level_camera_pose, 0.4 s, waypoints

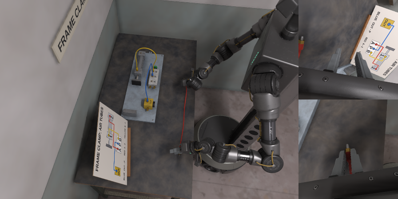R 270 1337 997, -16 73 66, 97 0 24, 13. L 148 1251 420, -75 66 6, -67 -74 -11, 34. Base. Camera 1389, 0 85 53, 100 0 0
R568834499484573566597500524013 L537813355425566506433426489034 B500500500

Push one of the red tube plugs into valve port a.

R558828492451572549579512561000
